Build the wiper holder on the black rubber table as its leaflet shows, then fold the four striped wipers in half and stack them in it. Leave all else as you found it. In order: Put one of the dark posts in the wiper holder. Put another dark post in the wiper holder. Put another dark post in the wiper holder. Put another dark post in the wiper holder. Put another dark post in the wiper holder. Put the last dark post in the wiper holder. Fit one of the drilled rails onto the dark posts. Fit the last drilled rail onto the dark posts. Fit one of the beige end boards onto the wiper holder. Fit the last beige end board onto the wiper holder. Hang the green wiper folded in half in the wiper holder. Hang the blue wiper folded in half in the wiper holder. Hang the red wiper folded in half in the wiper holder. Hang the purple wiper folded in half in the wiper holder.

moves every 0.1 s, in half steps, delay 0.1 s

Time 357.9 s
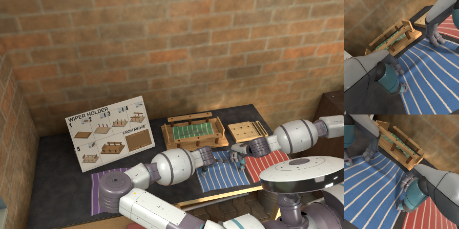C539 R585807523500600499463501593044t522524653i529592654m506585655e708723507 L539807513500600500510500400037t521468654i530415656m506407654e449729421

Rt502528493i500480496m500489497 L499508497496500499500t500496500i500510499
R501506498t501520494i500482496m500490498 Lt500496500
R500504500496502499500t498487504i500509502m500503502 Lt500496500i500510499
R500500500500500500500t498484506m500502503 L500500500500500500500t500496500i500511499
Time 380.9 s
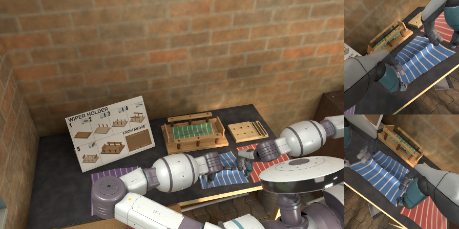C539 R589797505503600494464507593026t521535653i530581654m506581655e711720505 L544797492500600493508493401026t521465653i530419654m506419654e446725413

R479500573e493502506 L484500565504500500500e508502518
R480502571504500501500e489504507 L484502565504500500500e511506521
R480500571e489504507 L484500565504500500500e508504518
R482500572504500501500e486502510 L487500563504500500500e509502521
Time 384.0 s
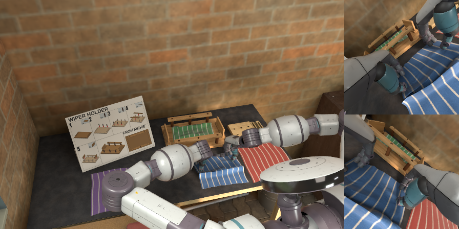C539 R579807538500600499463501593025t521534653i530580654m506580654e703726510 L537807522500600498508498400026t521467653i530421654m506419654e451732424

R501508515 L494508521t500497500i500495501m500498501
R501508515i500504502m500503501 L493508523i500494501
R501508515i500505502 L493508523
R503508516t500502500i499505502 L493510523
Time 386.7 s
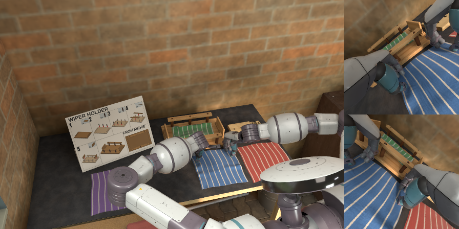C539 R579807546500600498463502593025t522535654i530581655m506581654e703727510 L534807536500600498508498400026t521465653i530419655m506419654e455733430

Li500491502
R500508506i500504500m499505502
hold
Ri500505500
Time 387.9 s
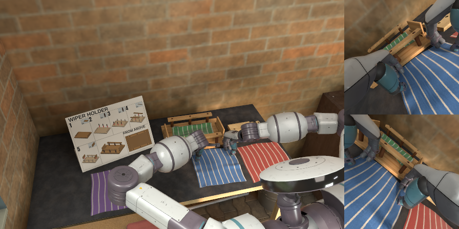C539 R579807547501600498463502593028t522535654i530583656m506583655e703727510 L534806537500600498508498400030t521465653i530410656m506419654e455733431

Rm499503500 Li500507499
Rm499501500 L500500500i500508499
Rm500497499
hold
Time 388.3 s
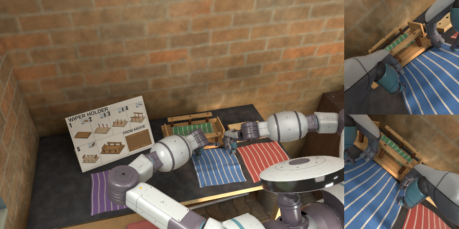C539 R579805547501600498464502593028t522535654i530581655m505586656e703726510 L533805537500600498508498400027t521466653i530417655m506419654e455732431

R501498498t499496500i500503500m501500499 L501498498t500504500i500497500m500496500
R501492496502500501500t499493500i500507500m500504499 L502492494502498501500t500507500i500493500m500493500
R504488491m500505499 L502488490
R505484481504502501500 L504484482504500501500m499494500
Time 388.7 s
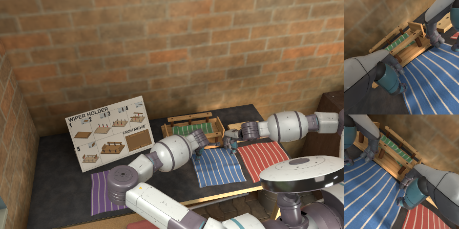C539 R579804547500600499464501593035t521531654i530585655m506586655e703726510 L534804537500600499509499400035t521470653i530414655m506415654e455732430

R507486471 L506486472
R509492459e511490493 L508490462502500501500
R509498452 L509496454m500501500
R511500449 L509498452
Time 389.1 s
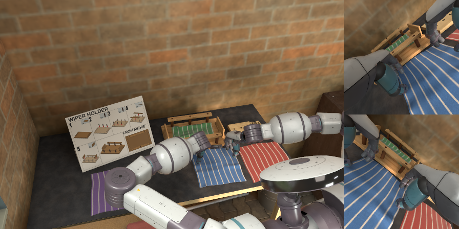C539 R581802540500600500464500593040t521528654i530588655m506588654e705725508 L535802531499600500509500400041t521472653i530412655m505410654e453731427

R511504449500500500500 L508504450e485500477
R510502450e510502495 L509502454e488498481
R510506457e506500496 L509508459500500500500e489502483
R507510469 L507512471
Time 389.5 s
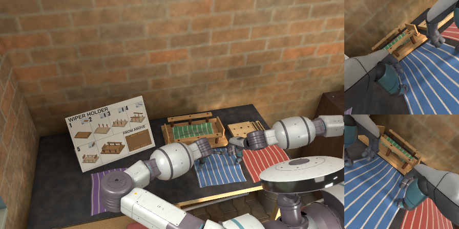C539 R583802530499600501464499593040t521528654i530588655m506588654e708726507 L537802521499600501509501400041t521472653i530412655m506412654e450731423

R505520481500500500500 L503520480
R501520492 L500518494
R501518498 L501514498
hold
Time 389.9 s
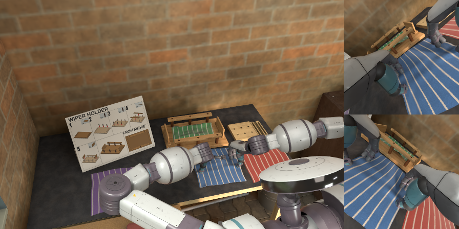C539 R584806527499600501464498593040t521528654i530588655m506588654e708727507 L537805518499600501509501400041t521472653i530412655m506412654e449733421

hold
L500500500
hold
hold
hold
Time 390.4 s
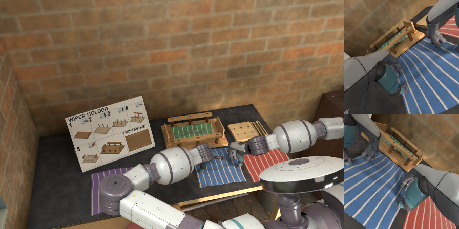C539 R584806527499600501464499593040t521528654i530588655m506588654e708728507 L537806518499600501509501400041t521472653i530412655m506412654e449733421

hold
R500504500 L500504500
R500506500 L500508500
R500508500 L500510500
R500508500 L500508500
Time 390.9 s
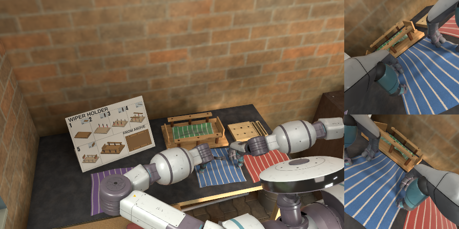C539 R584807527499600501464499593040t521528654i530588655m506588654e708728507 L537807518499600501509501400041t521472653i530412655m506412654e449734421

R500508500 L500508500
hold
Rt501499500 L500508500
hold
R500508500t502499500 Lt501500501
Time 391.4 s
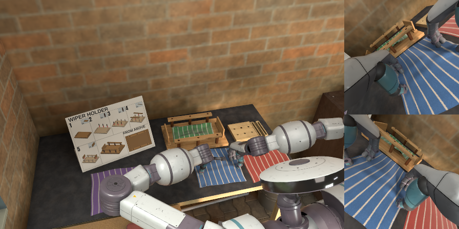C539 R584807527499600501464499593040t520528653i530588655m506588654e708728507 L537807518499600501509501400040t521472653i530411655m506412654e449734421

Rt502499500
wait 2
R499500502 L500502500i500501499
R499494502500500500500t503498500 L500496500
R499494504 L499494504500500500500
R498494506t500500501 L499494508
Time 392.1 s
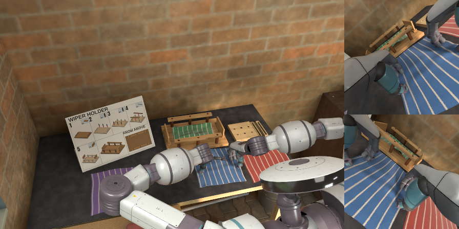C539 R584807527500600501464499593040t522527653i530588655m506588654e708728507 L537807518499600500509500400040t521472654i530412654m506412654e449734421

R499498508t499501500 L498498510498500499500i500499500
R499502508t498501500 L499502508
L498506506t500500499
R499506502 L499508502
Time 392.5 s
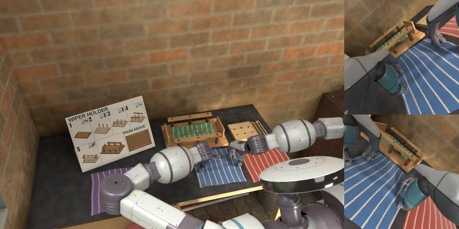C539 R584807528499600501464499593040t522528653i530588655m506588654e708728507 L537806519500600499509499400040t522472654i530412654m506412654e450734422

Li500500501
hold
Li500499500
Lt500496500i500501500m500502500
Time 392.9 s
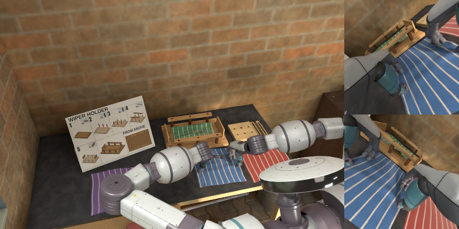C539 R584807528499600501464499593040t521528653i530588655m506588654e708729507 L537807520500600500509500400040t522472653i530411655m506412654e450734422

Lt500492499i500504499m500503499
hold
R500502500
R500504500 L500504500t500499500m500501500
R500508500 L500506500t500502501i500499501
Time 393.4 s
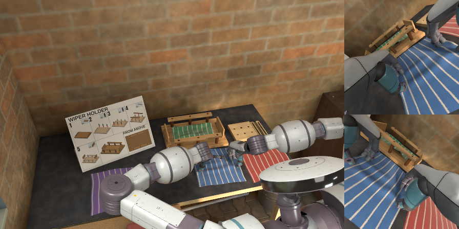C539 R584807528499600501464499593040t521528653i530588655m506588654e708729507 L537807520500600500509500400030t522465652i530415654m506414653e450734422

L500510500m500500501
R500508500
Li500499500m500501500
Rt501499501 L500510500
Lm500501500
L500508500
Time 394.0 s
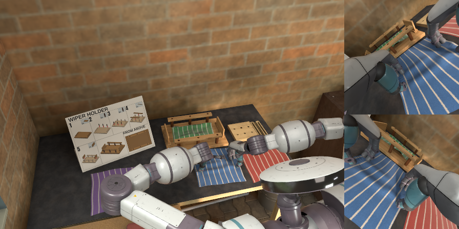C539 R584807528499600501464499593039t521528653i530588655m506588654e708729508 L537807520500600500509500400030t522465653i530415654m506415654e449735422

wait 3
R499510502500500500500t501504500i500497500m500497500 Lt500498500i500502500m500503500
Rt500505500i500495500m500496500 Lt501490498i500507499m500505499
R500508500m500496500 Lt502482495i500513497m501508498
Rt501501500i500495500m500496500 L500510500500500500500t502480494i500514497m501508498
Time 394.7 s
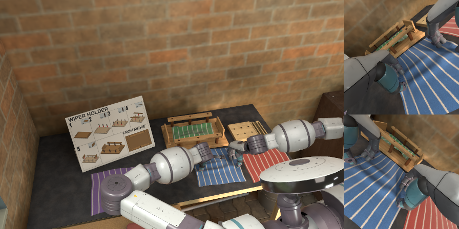C539 R583807528500600500464500593036t521529654i530585655m506586654e708729508 L537807520500600500509500400023t522461652i530417654m506418654e450735422

Ri500495500m500496500 Lt501486496i500512497m500506499
R501506503i500495500m500496500 Lt500492498i500507498m500505499
Ri500495500m500496500 Li500505499m500505500
Ri500495500m500496500 L499508497t500494498i500507498m500506499
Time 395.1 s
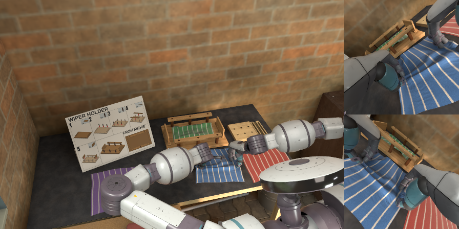C539 R584807528500600500464500593031t521529654i530579655m506581654e708729508 L537808520499600500509500400001t523447648i530427652m506423652e450735422

R499508502i500495500m500496500 Lt500493498
Ri500495500m500496500 Lt500492498i500508498m500506499
Ri500495500m500495500
Ri500495500m500495500 L500510500t500491497i499510497m500505499
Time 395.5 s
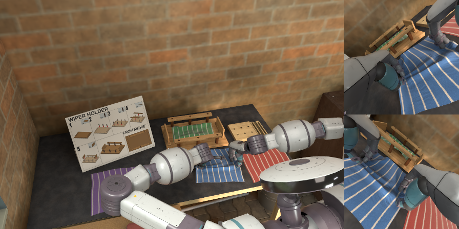C539 R584807528500600500464500593026t521529654i530573655m506576654e708729508 L537808520500600501509501400000t523446649i530427652m506427653e449735422

Ri500494500m500495500 Lt500490497m500505499
Ri500494499m500495500 Li500511497
R500508500i500492499m500495500 L498510499i500511497m500505499
Ri500498499m500495500 L498510499t501489496
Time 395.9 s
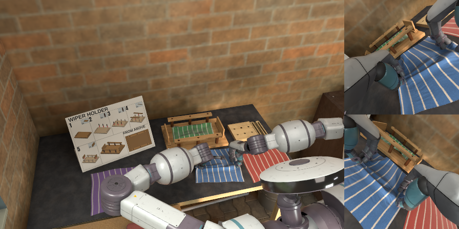C539 R583807528499600500464500593021t521528654i530568655m506570654e708729508 L537807520500600501509501400000t523447650i530428653m506429653e449735422

Ri500501500m500495500 Lt500488495i499512496m501505498
Rm500495500 L501508498m501505498
Rm500495500
Rt500505500i500499500m500499500 L498510499t501487495
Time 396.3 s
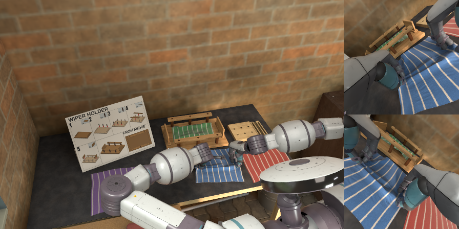C539 R584807528500600500464500593017t521529654i530568655m506565655e708729508 L537807520500600501509501400000t523447650i529428653m506431653e449735422

Rt501515498i500494498m500498498 Li500513496
Rt502524495i499488496m501495497
Rt503530492i499484494m501492496 L498508499m500505498
R499508504500500500500
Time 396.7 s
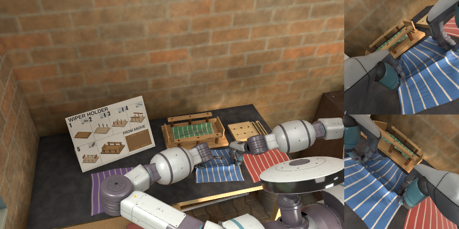C539 R584807528500600500464500593000t522541652i529560652m506562653e708729508 L537807520500600501509501400000t523447650i529429654m506431653e449735422

Ri500489496m500493498 L498510499
Rt502520493m500493497 Lt501486494
Ri499488495m500492497 Li500513495
Rt501521493i499488495
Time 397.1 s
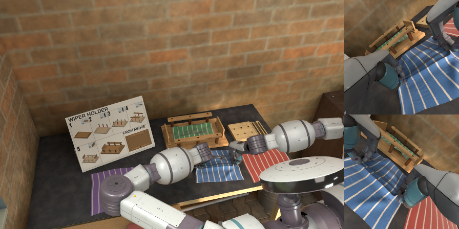C539 R583808528500600500464500593000t523541652i530559653m506560653e708729508 L537807520500600501509501400000t523447650i529429654m506432653e449735422

Rt501522493
Ri500487495
hold
Rt504515495i497487494
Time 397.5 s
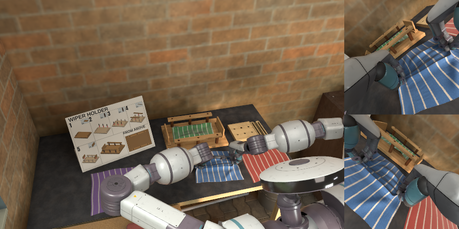C539 R583808528500600500464500593000t520550650i532558653m506556652e708729508 L537807520500600501509501400000t523447650i530429654m506432653e449735422

hold
hold
Ri498487494
hold
Rt504514495
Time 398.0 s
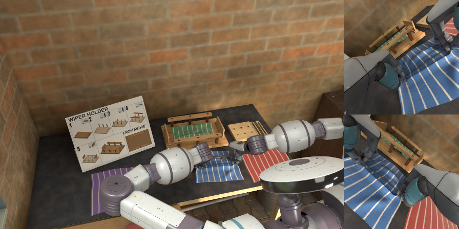C539 R583808528499600500464500593000t520551650i534557653m505556652e708729508 L537807520500600501509501400000t523447650i530429654m506432653e449735422

R500502500i494491496 L501506498
R500496500 L501500498
R499490502m501496498 L500494500
R497484501i498487494 L500486500
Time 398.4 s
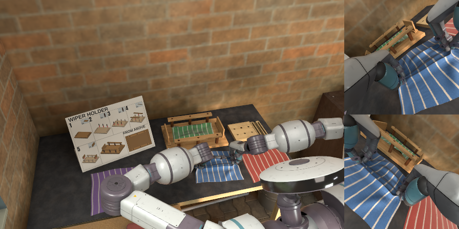C539 R584807528500600500464500593000t519552650i531558654m505557653e708729507 L537807520500600500509500400000t523447650i530429654m506432653e449735422

R497478503i499486494 L500478500
R497474503 L501474498t501486495
R499474504i496488494 L500474500
Lm500503499
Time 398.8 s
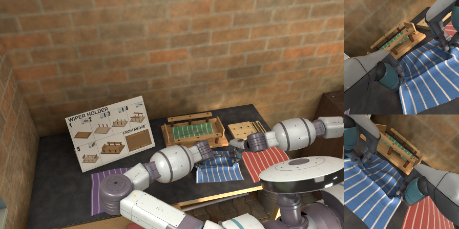C539 R583803529500600500464500593000t519552650i533557653m506558653e708727507 L537804519500600500509500400000t523447650i530429654m506433652e449734422

R501494503i496489495 L499494502t501486494
Ri496494496m501499498
Rt504512496i496495497 Lt501485494i499514495m500504498
Rt503504498i499498498m500502499
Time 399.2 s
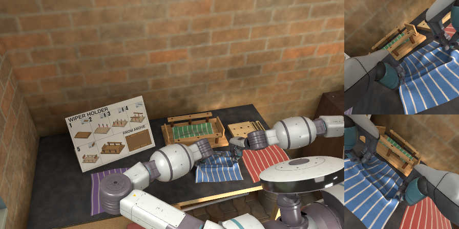C539 R583801529500600500464500593000t519551650i531557653m506558653e708726507 L537801520500600500509500400000t523447650i530429654m506433653e449733421

Rt503497501i501502500m499504501
R500500500t502492502i502506502m499505502 Li500514495
hold
Rt502494501i502510503
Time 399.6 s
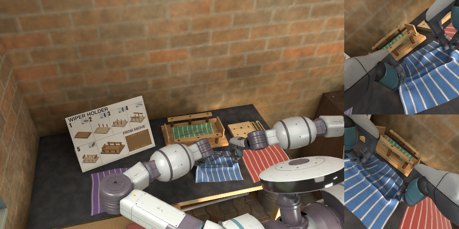C539 R583801529500600500464500593000t517549650i531557653m505563654e708726507 L537801520500600500509500400000t522447651i529429654m506434652e449733421

Rt501492501i502506501m500508501
R499500497t501484501i501523503m500515500
Rt501480501i501531501m500527500
R500500496t501483501i500527501
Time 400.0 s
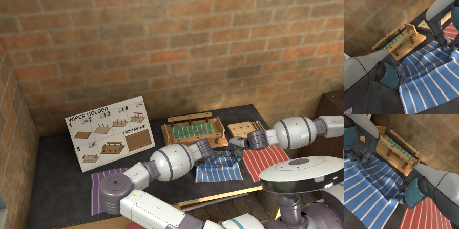C539 R583801529500600500464500593009t519538652i532565656m505571655e708726507 L537801520500600500509500400000t523447651i530429654m506434652e449733421

Rt501491500i498518499m500515500
R499500497i498507499
R499500497m501502500
R497500497
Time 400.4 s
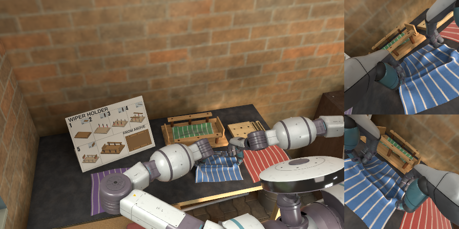C539 R583801529500600500464500593051t520522653i531593656m505593655e708726507 L537801520500600500509500400000t523447651i530429654m506434652e449733421

R499502497t501501500i499499499
R499502497
R499504497
hold
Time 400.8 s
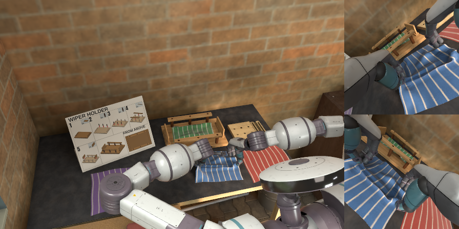C539 R583801528500600500464500593050t521523653i530593655m506594655e708727507 L537801520500600500509500400000t523447651i530429654m506434652e449733421

R501504498
R501506498
R501510498
R500512500
